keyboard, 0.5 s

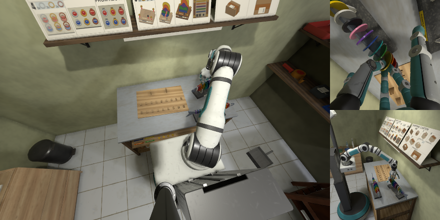R 349 728 725, -2 100 -4, -93 -4 -36, 2, tips 0 -9 147, 95 -31 143, 6 5 148, -7 7 147, -89 -29 145. Base. Head -14 59. Camera 897, 0 86 51, 100 0 0

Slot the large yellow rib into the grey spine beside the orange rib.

> r1 s1 z4 thumb 0 -6 2 index -1 1 1 middle 6 6 2 ring -2 3 2 little -2 -1 -1
